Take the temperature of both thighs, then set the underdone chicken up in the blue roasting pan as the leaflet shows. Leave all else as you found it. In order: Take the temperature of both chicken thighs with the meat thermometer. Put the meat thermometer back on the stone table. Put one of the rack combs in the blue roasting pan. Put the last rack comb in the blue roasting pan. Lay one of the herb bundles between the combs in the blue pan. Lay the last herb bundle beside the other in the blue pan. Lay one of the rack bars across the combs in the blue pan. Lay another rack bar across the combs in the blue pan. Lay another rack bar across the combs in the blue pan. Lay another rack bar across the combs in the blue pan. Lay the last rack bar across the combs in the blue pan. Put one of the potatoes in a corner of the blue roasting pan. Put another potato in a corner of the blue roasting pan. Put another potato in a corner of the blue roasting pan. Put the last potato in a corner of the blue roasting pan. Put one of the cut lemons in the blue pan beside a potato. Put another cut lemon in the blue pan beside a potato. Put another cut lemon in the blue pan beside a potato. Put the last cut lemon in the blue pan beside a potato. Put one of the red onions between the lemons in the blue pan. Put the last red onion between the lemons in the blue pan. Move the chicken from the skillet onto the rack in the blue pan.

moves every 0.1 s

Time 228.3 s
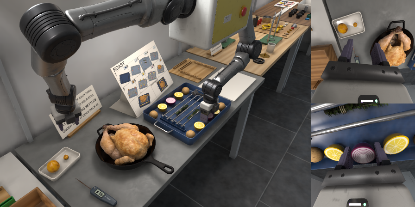C536 R570710501500600500565500576056e625638556 L417664436482595525581501558050e446552384

R500513500
R500505500
hold
hold
R500502500500500500508
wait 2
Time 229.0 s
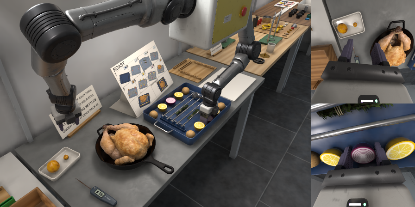C536 R570715501500600500565500576056e624639555 L417664436482595525581500558050e446552384

hold
hold
hold
R500490500 L506500511
R500475500e504497506 L517501531501502500500
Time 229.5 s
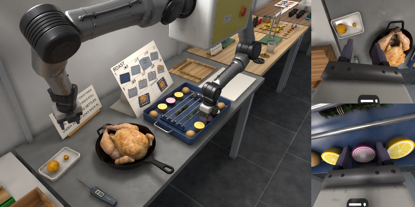C536 R570712501500600500565500576064e624639555 L419664439482595525582500558050e446552384

R501462501e507495507 L525502547502503501500
R500455502e508495506 L528501552502503501500
R500453500e509495503 L528501551501503501500
R500452499e507496501 L528501551501503501500
R501458500 L528501551501503501500
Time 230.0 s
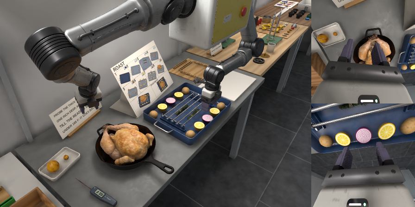C536 R570691501500600500565500576064e628636558 L432664463481594528584501554050e442566389

R500468501 L530501550502502500500
R500481500 L532501549502502500500
R500491500 L534501547502503501500
R500498500 L536501545501503501500
L539502543501503501500
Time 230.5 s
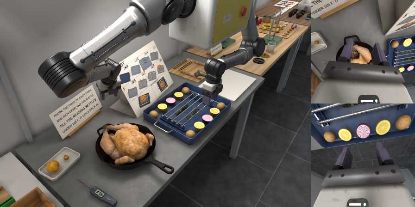C536 R570682501500600500565500576064e630636557 L449665488482593531587500550050e440588401

L541501542502503501500
L543501539502503500500e504542536
L544501537502503500500
L545501536501503501500
L548502534501503501500
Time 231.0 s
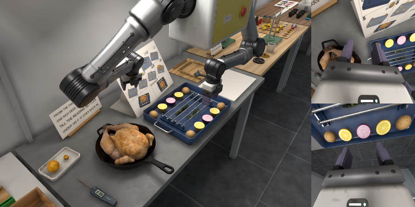C536 R570682501500600500565500576064e630636557 L471665508482592535589500545050e443611420

L549502533501503500500
L548501532502503500500e522535542
R500500500 L547501533502503501500e524531544
L542501529501503501500e524526539
L532501521501502500500e520519529
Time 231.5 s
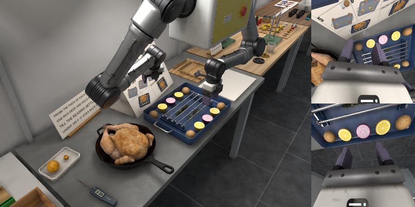C536 R570682501500600500565500576064e630635557 L497666526483591538592500540050e455629441

L519500512
L507500505
hold
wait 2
B500501498
B499504491
